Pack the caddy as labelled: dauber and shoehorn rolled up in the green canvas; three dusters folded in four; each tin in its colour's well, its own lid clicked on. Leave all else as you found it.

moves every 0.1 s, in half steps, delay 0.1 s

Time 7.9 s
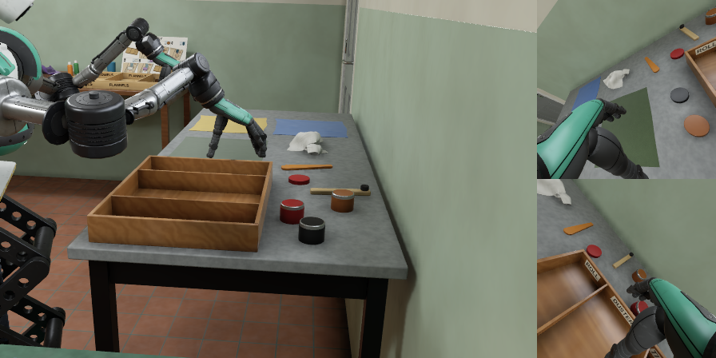C519 R486591559499600500596501529096t515488623i521606624m504606625r487607622l472604602e433555472 L434577658499600500405499470096t515512623i521394624m504394625r488393622l472396602e344577669

hold
B502502499
B506508498
R501500502 B511517496
B517525495
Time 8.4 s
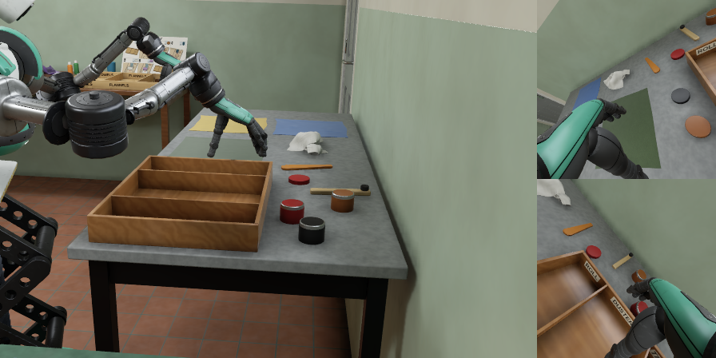C519 R487591562499600500596501528096t515488623i521606624m504606625r487607622l472604602e434555476 L437577661500600500404500471096t515512623i521394624m504394625r488393622l472396602e346577673

B523532493
B528539491
B532545489
B536549488
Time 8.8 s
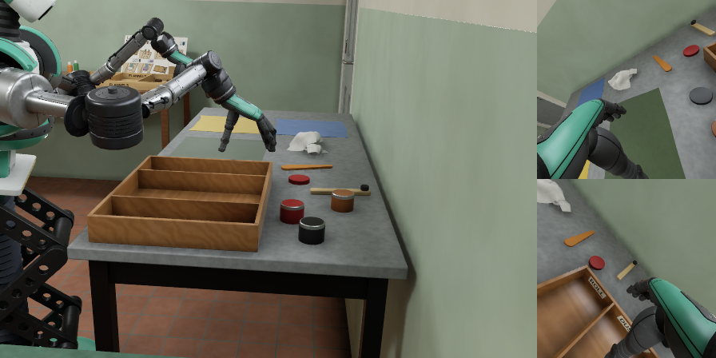C519 R493591577499600500596501526096t515488623i521606624m504606625r487607622l472604602e439555492 L445577677499600500404500473096t515512623i521394624m504394625r488393622l472396602e355577691

L500500503 B538552488
B539554488
B539554487
B539554487
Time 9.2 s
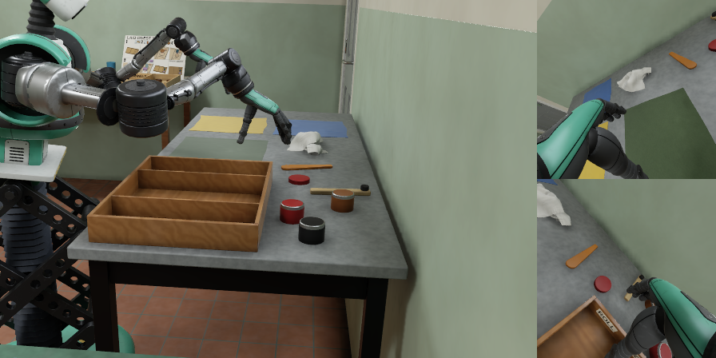C519 R504591598499600500597501523096t515488623i521606624m504606625r487607622l472604602e446555515 L459577700499600500403499477096t515512623i521394624m504394625r488393622l472396602e370577717

B538552488
B536549489
B532545489
B528540490
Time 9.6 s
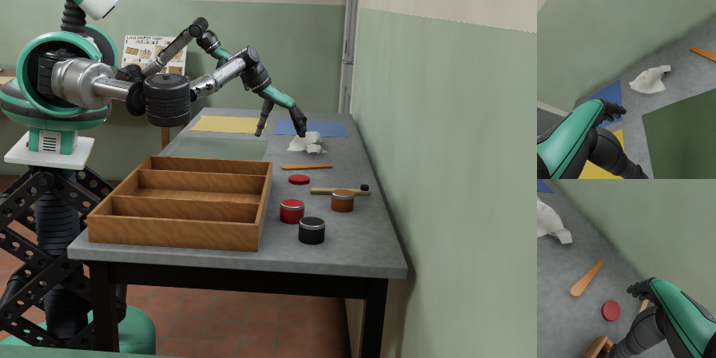C519 R514591617499600500598501519096t515488623i521606624m504606625r487607622l472604602e453555536 L474577720499600500402499480096t515512623i521394624m504394625r487393622l472396602e384577741

B524533492
B518525494
B512518496
B507510498
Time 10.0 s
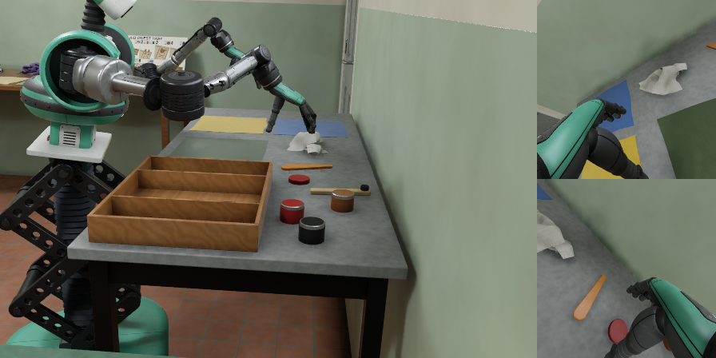C519 R520592627499600500598501517096t515488623i521606624m504606625r487607622l472604602e457555547 L481578731499600499402499482096t515512623i521394624m504394625r488393622l472396602e393577753

hold
hold
hold
hold
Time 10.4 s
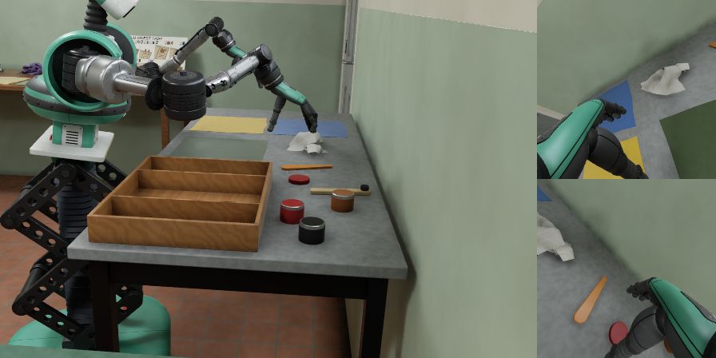C519 R520591627499600500599501517096t515488623i521606624m504606625r487607622l472604602e458555548 L482577731499600500402499482096t515512623i521394624m504394625r488393622l472396602e393577754

hold
hold
R498500501503500500500
R493502505508502504500
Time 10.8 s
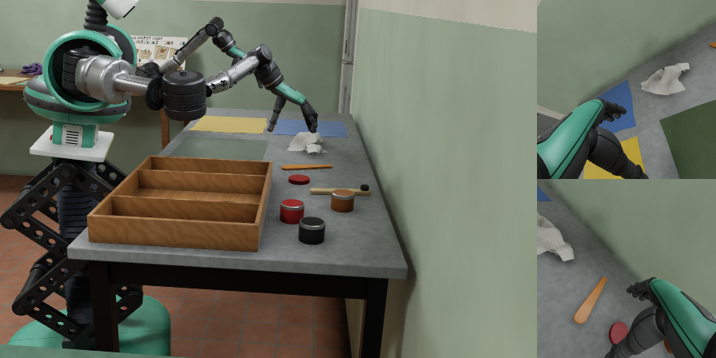C519 R520591628499600501598501517096t515488623i521606624m504606625r487607622l472604602e458555548 L482577732499600500402499482096t515512623i521394624m504394625r488393622l472396602e393577754

R486504512516504508500e498502497
R481506521523506515500e496498491
R474506528531508520500e494498487
R467504536540512526500e492502486
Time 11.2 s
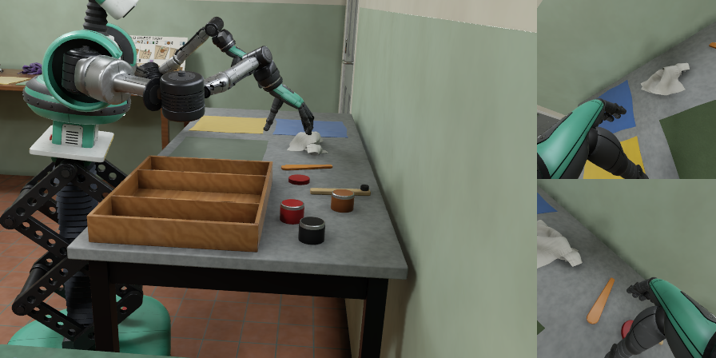C519 R515593634487597521599510513096t515488623i521606624m504606625r487607622l472604602e457556546 L482577732499600500402499482096t515512623i521394624m504394625r488393622l472396602e393577754

R462498539548516533500e490502483
R457490543555522540500e488502479
R455478547560526546500e487502478
R456466546565530554500e483500473
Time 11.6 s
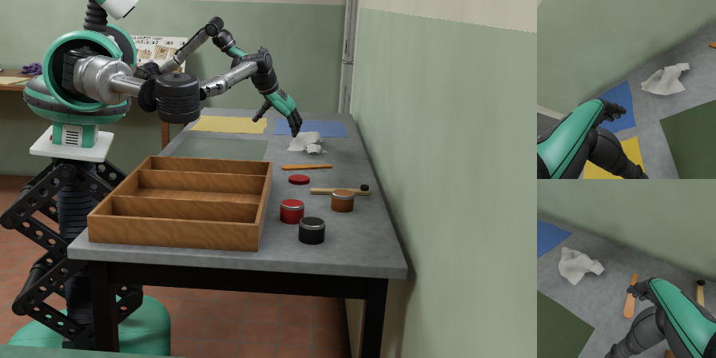C519 R505589645468573561593536505096t515488623i521606624m504606625r487607622l472604602e454556542 L482577731499600500402499482096t515512623i521394624m504394625r488393622l472396602e393577754

R463452541568536562500e482504474
R470438534570540571500e480504472
R480426524574544580500e478504472
R498420511574548587500e476504470
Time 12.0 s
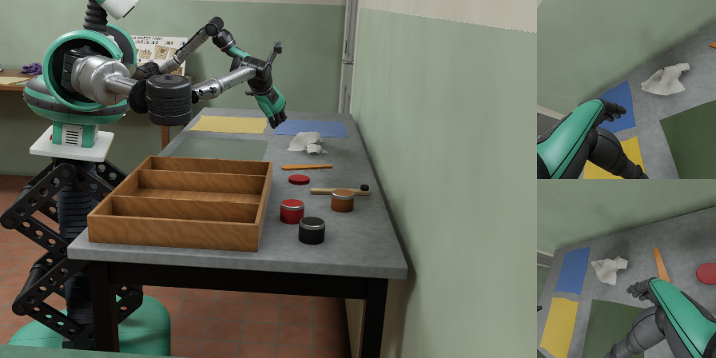C519 R500575653468521592569572508096t515488623i521606624m504606625r487607622l472604602e450557536 L482577731499600500402499482096t515512623i521394624m504394625r488393622l472396602e393577754

R517414496574552595500e476498470
R534422479573552600500e474502470
R551430461574552605500e472502471
R561444444575552606500e472498471
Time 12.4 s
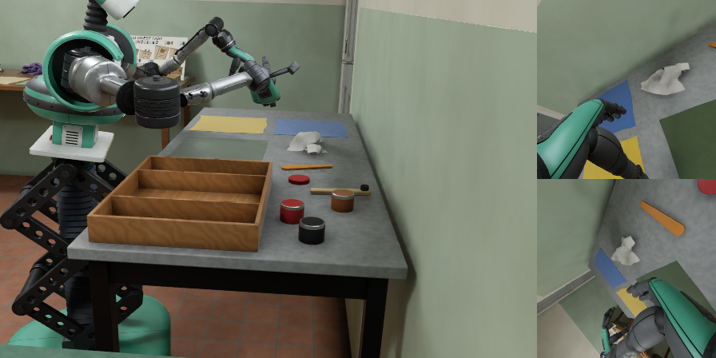C519 R511554647523456587508590544096t515488623i521606624m504606625r487607622l472604602e445556530 L482577731499600500402499482096t515512623i521394624m504394625r488393622l472396602e393577754

R570466429573552607500
R573486416571550607500
R571506410571550604500
R563526406570550602500
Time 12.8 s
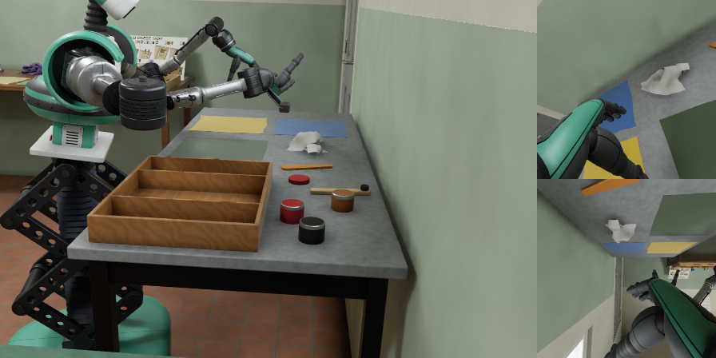C519 R526552630578460547478553582096t515488623i521606624m504606625r487607622l472604602e439556524 L482577731499600500402499482096t515512623i521394624m504394625r488393622l472396602e393577754

R549544407568548599500
R536556409565546591500
R523566415560546585500
R510570424554544577500
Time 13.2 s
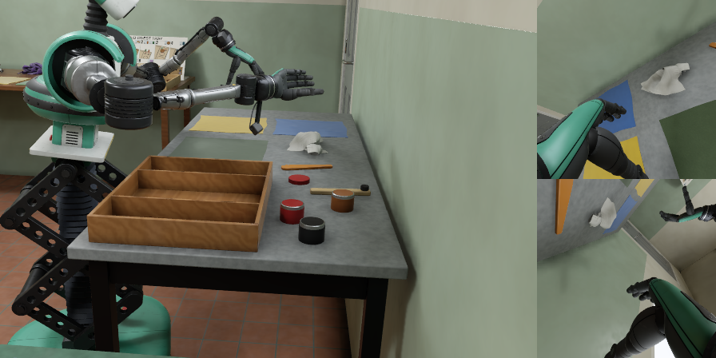C519 R536566609599511506494496600096t515488623i521606624m504606625r487607622l472604602e433555520 L482577731499600500402499482096t515512623i521394624m504394625r488393622l472396602e393577754

R500568434550542570500
R491564443544538562500
R484556453535534553500
R482548461530530545500
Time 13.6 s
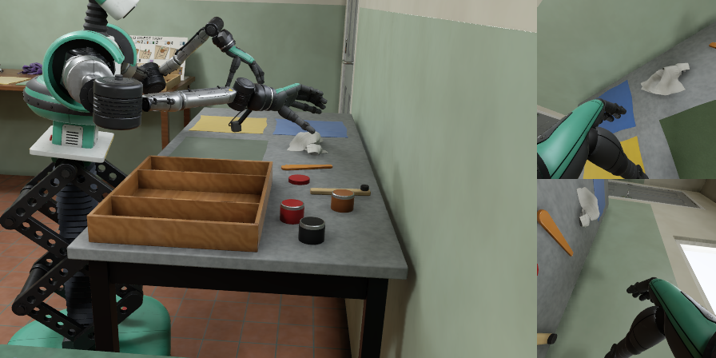C519 R533582595583555490531469590096t515488623i521606624m504606625r487607622l472604602e429555517 L482577731499600500402499482096t515512623i521394624m504394625r488393622l472396602e393577754

R482538471525524536500
R485530479518518526500
R488520486511512519500
R494508495505506511500
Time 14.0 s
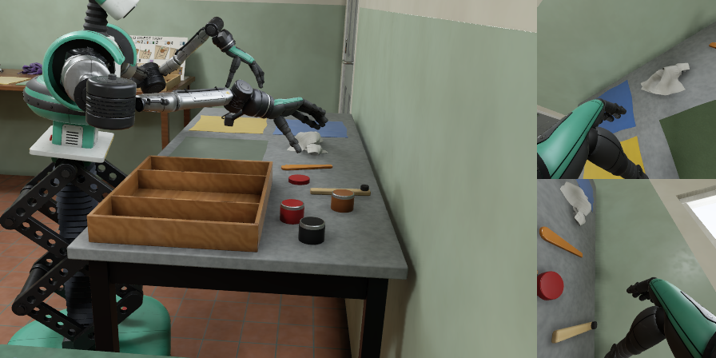C519 R529589590567573489551466579096t515488623i521606624m504606625r487607622l472604602e427554516 L482577731499600500402499482096t515512623i521394624m504394625r488393622l472396602e393577754

hold
R500498500
hold
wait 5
R503500498500498500500t500504501i500496501m500496500r500496500l500497502 L507502485500506500500t500496501i500504501m500504500r500505500l500503502
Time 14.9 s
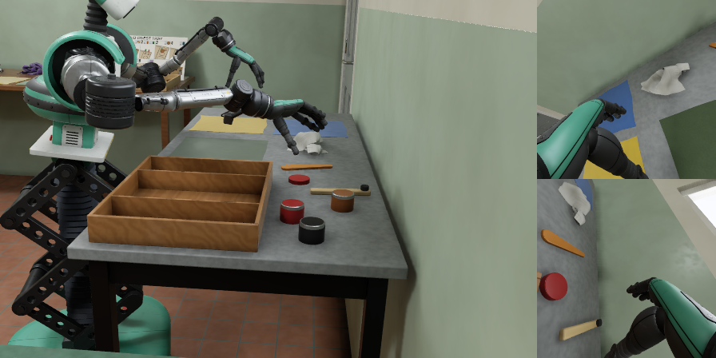C519 R529589590566574489552466579096t515488623i521606624m504606625r487607622l472604602e427554516 L482577731499600500402499482096t515512623i521394624m504394625r488393622l472396602e393577754

R506502498498496501500t500510501i500490501m500490500r500490500l500493504 L515508470502512499500t500490501i500510501m500510500r500510500l500507504
R510506497496492505500t500511501i500488501m500488500r500488500l500491504 L526512450502518499500t500489501i500512501m500512500r500512500l500509505
R514508495496490508500t500512500i500488500m500488500r500488500l501491504 L531516436502522499500t500488500i500512500m500512500r500512500l501509504
R517508496496488508500t500512500i500489500m500488500r500488500l501492503 L535518431503524498500t500488500i500511500m500512500r500512500l501510504
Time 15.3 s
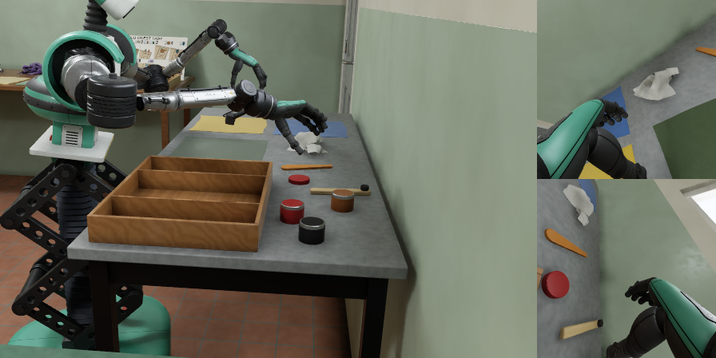C519 R531591589564576490549469582078t515500624i521592626m504594625r488594622l472595607e428554516 L486580722500600501400500494078t515500624i521408626m504406625r488406622l472405607e399579751

R517508496496488508500t500512500i500489500m500488500r500488500l500491502 L535518431503526498500t500488500i500511500m500512500r500512500l500509502
R515508497496488508500t500511500i500490500m500488500r500489500l500491501 L535518431503528498500t500498500i500499500m500503500r500506500l500506501
R515508497496488508500t500509500i500497500m500499500r500495500 L533520432502528499500t500490500i500504500m500502500r500505500l500506500
R515508497496488508500t500501500i500499500m500499500l500498500 L533520432502528499500t500499500i500502500m500502500r500502500l500501500
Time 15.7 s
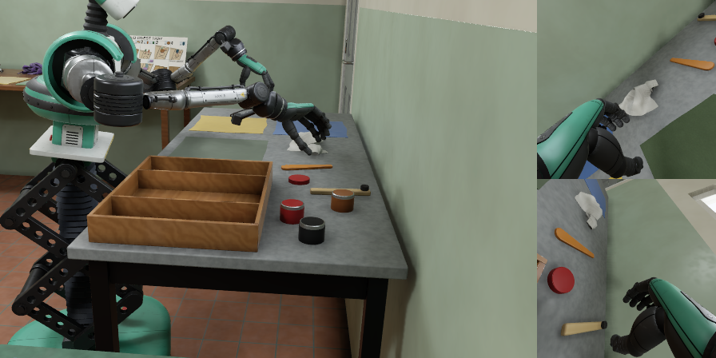C519 R535593588559580494542475587052t515515624i521581626m504582625r488581622l473584609e431553518 L495584705501600504401501517058t515488625i521416626m504415625r488418622l473416609e408582745

R515508497496488508500t499500500i500499500m500499500r500498500l500497500 L533520432503528498500t500496500m500505500r500503500l500503500
R515510497494488509500t501511498i500492499m500494499 L535520431502530496500t500501500m500502500r500502500l500502500
R517510496494486509500t500501500i500498500m500498500 L533522432502530496500t500486498i500507499m500502499
R518510497494486509500t500506500i500497500m500498500 L534522434503530498500t500499500i500502500m500502500
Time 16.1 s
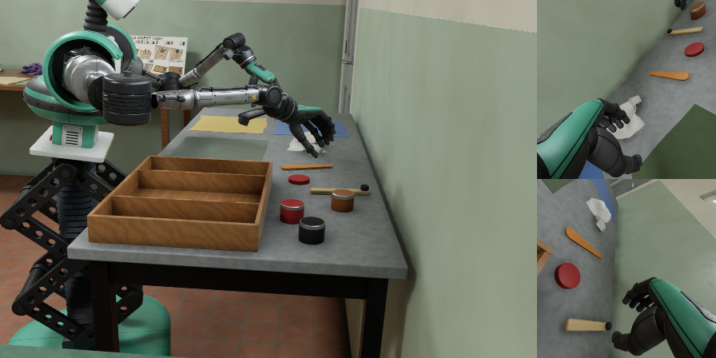C519 R538596588554584496535481592044t515519624i521577625m504579625r488579622l472581609e435554521 L502589691504600506408502538046t515481624i521421625m504419625r488420622l473418609e416584738

R516510498494486509500t499495500i500502500 L534522437503532498500t500494500i500503500m500503500
R516510498495486511500t500497500 L532520438502532496500t500505500i500499500m500501500
R513512498497486510500 L532522441502532496500t500503500
R513512498496486508500 L531522444503530498500
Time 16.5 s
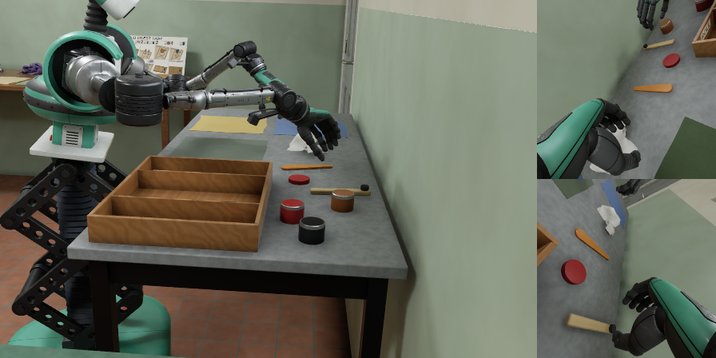C519 R541598588549587499527486595047t515516624i521578625m504578625r488579622l472581609e440555525 L509593679507600507418502557048t515484624i521421625m504421625r488420622l473418609e423584730

R515512497494486509500 L528522446503530498500
R514510500494486509500 L526520447502532496500
R514510500494486509500e526496526 L527522452502532496500
R513512498494486509500 L526522454502530499500
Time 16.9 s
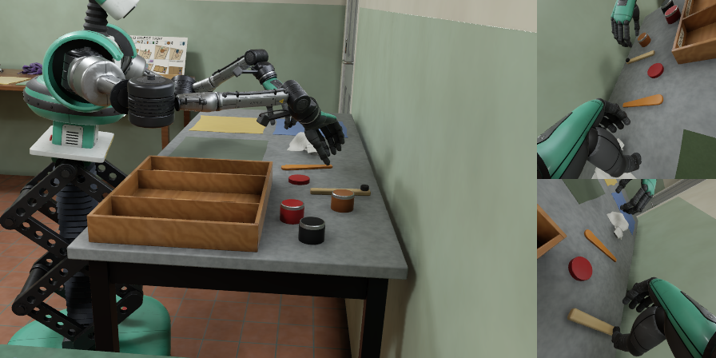C519 R543601588543590501517491598048t515516624i521578625m504578625r488579622l472581609e445555530 L515598668510599507434501575049t515485624i521421625m504420625r488420622l473418609e429583722

R513512498494488509500 L525522455502530499500
R514516500494488509500 L527524452502530499500
R517518500496490508500 L529528448500528497500
R519524499496490508500 L532534445500528497500
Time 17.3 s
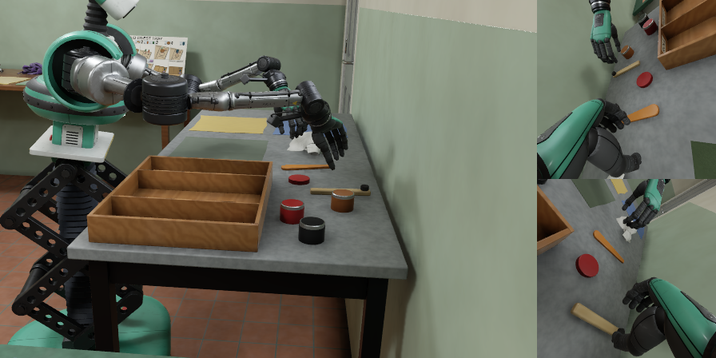C519 R546604587537593501509495600048t515516624i521578625m504578625r488579622l472581609e451556537 L521604657511599506452500588049t515485624i521421625m504420625r488420622l473418609e435581713

R520528498496490508500 L534538444500528497500
R522532499495492511500 L532540445499530498500
R521534502495492511500 L531540451499530498500
R517528503496492508500 L523534464499524498500
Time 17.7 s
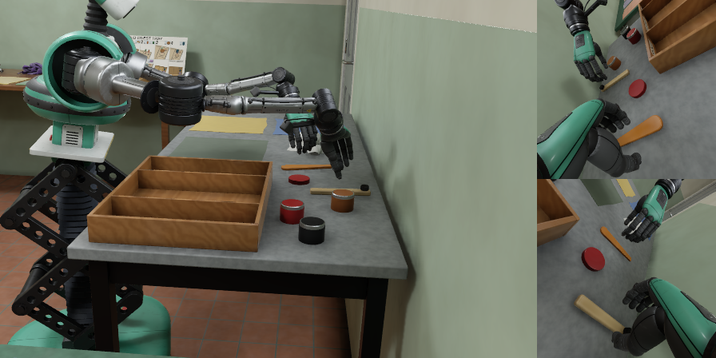C519 R551611587530595501502498600048t515515624i521578625m504578625r488579622l472581609e458558549 L528612645513599504472500596049t515485624i521421625m504420625r488420622l473418609e441576698

R508520501 L515526477500518500500
R503508500498498501500 L507512490
hold
R500498500
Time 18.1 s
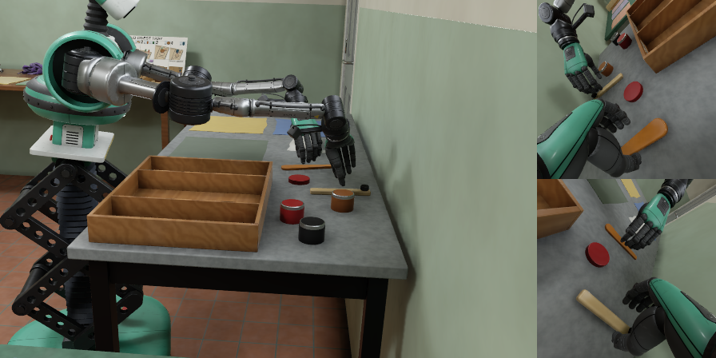C519 R552614588528596501499500600048t515515624i521578625m504578625r488579622l472581609e460559554 L530615642513599503480500598049t515485624i521421625m504420625r488420622l473418609e443571692

hold
Le499496506
R499504498 L500504500
R499508498 L501508502499500498500
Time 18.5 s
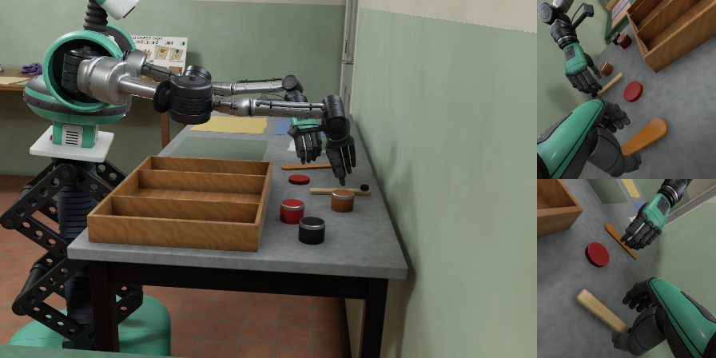C519 R552614587528596500500500600048t515515624i521578625m504578625r488579622l472581609e460559554 L530616642513599503480500598049t515485624i521421625m504420625r488420622l473418609e443571692

R500512497 L500510503
R502510499503502500500 L500510503497502500500
R502510499 L501510502e501496504
R502510499 L501510502499500498500e502496506
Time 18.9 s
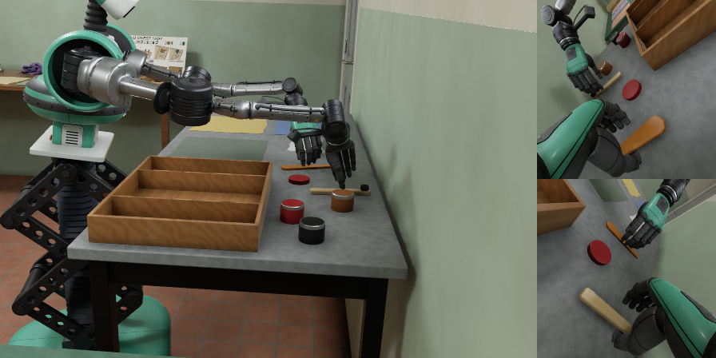C519 R552617587528596501500499600048t515515624i521578625m504578625r488579622l472581609e460560555 L530618643514599501481502598049t515485624i521421625m504420625r488420622l473418609e443572693

R502510499502500499500 L502508503e499500506
R500510500 L501508502497500500500e498500501
R499512498503500500500 L501510502e499500498
R502508499 L501510502e498500501
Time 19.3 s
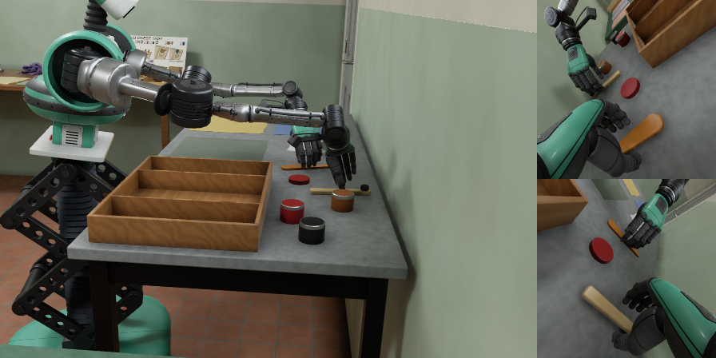C519 R552620587528596503500497600048t515515624i521578625m504578625r488579622l472581609e461561556 L530620643514599500481503598049t515485624i521421625m504420625r488420622l473418609e443571693

R502508499 L500512500e497500500
R500508500 L500510503e498502501
R500498500 L498500501
L500500500t500501500
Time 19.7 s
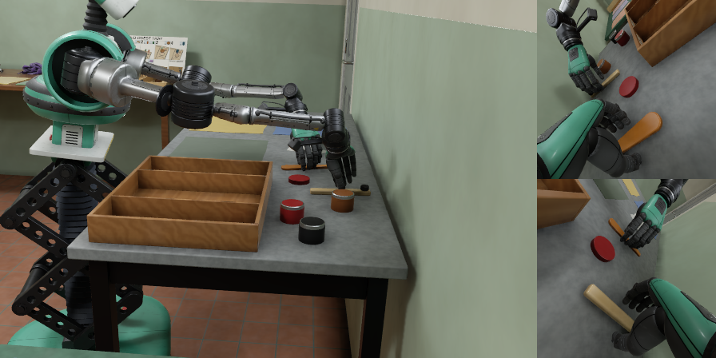C519 R552621587528596503501497600048t515515624i521578625m504578625r488579622l472581609e461562557 L530621643514599500481503598049t515485624i521421625m504420625r488420622l473418609e443571693

hold
hold
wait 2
R500502500500502500500t500503500i500497500m500497500r500497500l500496500 L500500500499500498500t500497500i500503500m500502500r500503500l500502500
R500504500t500505500i500495500m500495500r500495500l500494500 Lt500495500i500505500m500504500r500505500l500504500
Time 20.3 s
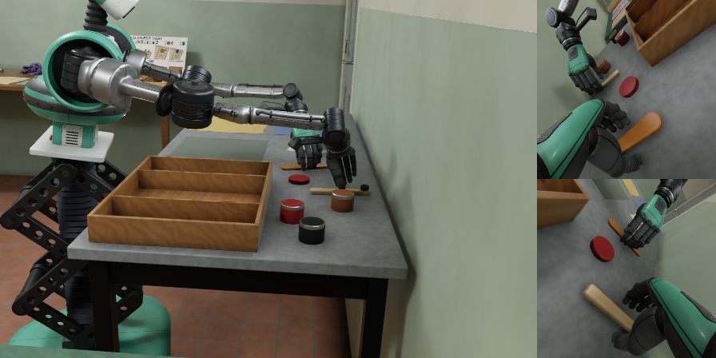C519 R552621587528596503501497600047t515516624i521578625m504577625r488578622l472580609e461562557 L530621643515599500481503598050t515486624i521421625m504421625r488420622l473418609e443572693

Rr500495500l500494500 Lm500504500r500505500l500504500
Rt500504500i500496500m500495500r500495500l500494500 Lt500495500i500505500m500504500r500505500l500504500
Rt500503500i500496500m500495500r500495500l500494500 Lt500496500i500504500m500504500r500505500l500504500
Rt500503500i500496500m500495500r500495500l500494500 Lt500496500i500504500m500504500r500505500l500505500
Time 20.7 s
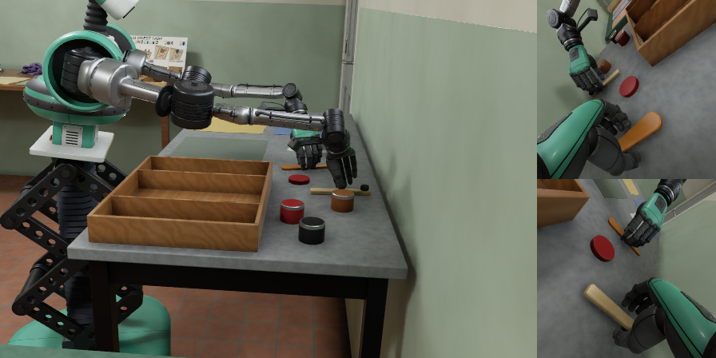C519 R552621587528596503501497600035t515521624i521572625m504571625r488572622l472572609e461562557 L531621643515599500481503598039t515481624i521428625m504426625r488427622l473424609e443572694

Rt500503500i500496500m500495500r500495500l500495500 Lt500496500i500504500m500504500r500505500l500505500
Rt500504500i500496500m500495500r500495500l500495500 Lt500496500i500504500m500504500r500505500l500505500
Rt500504500i500496500m500495500r500495500l500495500 Lt500496500i500504500m500504500r500505500l500505500
Rt500504500i500496500m500495500r500495500l500495500 Lt500496500i500504500m500504500r500505500l500505500
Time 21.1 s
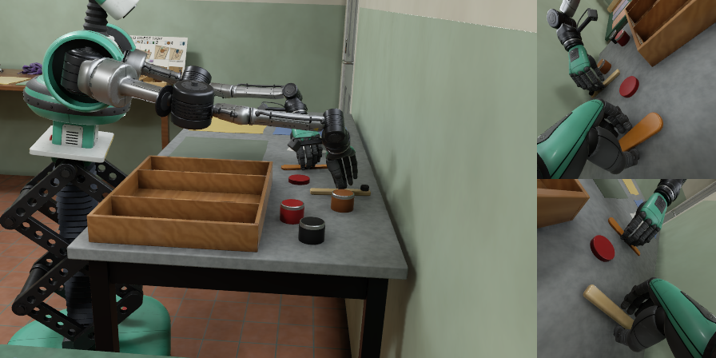C519 R552621587528596503501497600026t515525624i521567625m504565625r488565622l472565609e461562557 L531621643515599500481503598031t514478624i521432625m504431625r488433622l473430609e443572694

Rt500504500i500496500m500495500r500495500l500495500 Lt501495500i500504500m500504500r500505500l500505500
Rt500504500i500496500m500495500r500495500l500495500 Lt501495500i500504500m500504500r500505500l500505500
Rt500504500i500496500m500495500r500495500l500495500 Lt501500500i500499500m500504500r500505500l500505500
Rt499500500i500496500m500495500r500495500l500495500 Li500499500m500504501r500505500l500505500
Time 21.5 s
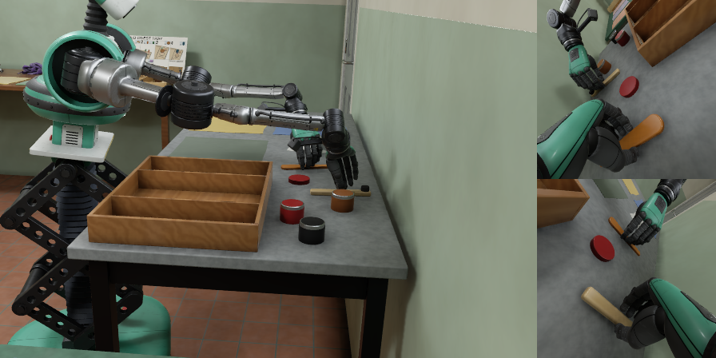C519 R552621587528596503501497600018t515528625i521562625m504560626r488559622l472559609e461562557 L530621643515599500481503598025t515475625i521434626m504436625r488440622l472436609e443572694

Ri500499500m500494500r500494500l501495500 Lt501497499i500502499m500499500r500501500l500502500
Ri500501500m500494500r500494500l501495500 Lt501489498i500506499m500500499
Rt500501500m500493499r500495500 Lt501483496i500509498m500502498
Rt501507498i500497499m500498498r500499500l500500501 Lt501481495i500510497m500504498
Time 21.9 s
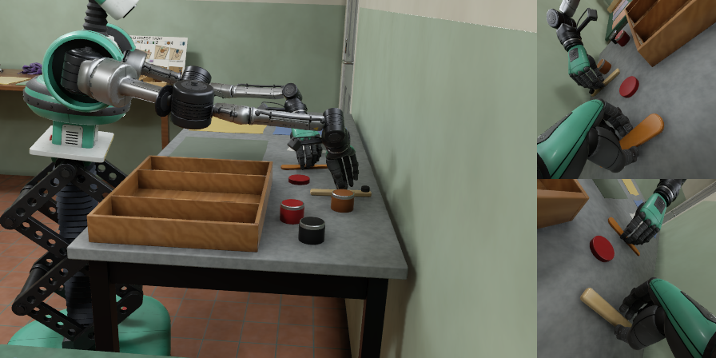C519 R552621587528596503501497600018t515526625i521562625m504555627r488552622l473553609e461562557 L530621643515599500481503598024t515474624i521435626m504435625r488441622l472439609e443572694

Rt501511498i500495499m500498498l500501500
Li499511497m500505499
Rt500507499
Rt500501500i500499500m500498500r500499500
